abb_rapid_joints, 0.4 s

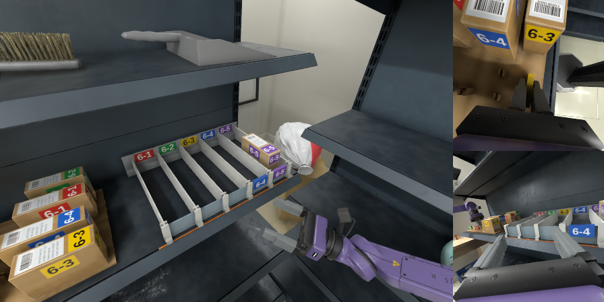R joints 91 76 63 122 56 -40 38, 472 -119 967, 40 90 15, 91 -41 1, 94. L joints 86 129 99 120 93 98 -98, 291 480 940, 26 -42 -87, -85 -53 0, 15. Torso joints 665. Base. Head 0 34. Camera 138 0 1399, 82 0 -57, 0 -100 0
T_ROB_R: MoveAbsJ [90.9,75.9,62.9,122.5,56.2,-40.3,37.7], vmax, fine, tool0;
T_ROB_R: g_MoveTo 93.6;
T_ROB_L: MoveAbsJ [85.9,129.2,99.1,120.2,92.7,98.4,-97.6], vmax, fine, tool0;
T_ROB_L: g_MoveTo 15.4;
Set_torso [664.9];
Set_base [0.0,0.0,0.0];
Set_head [0.0,34.5];

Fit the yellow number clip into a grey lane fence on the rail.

T_ROB_R: g_MoveTo 94.0;
T_ROB_L: MoveAbsJ [85.8,129.0,102.8,119.8,92.7,102.1,-97.6], vmax, fine, tool0;
T_ROB_L: g_MoveTo 10.0;
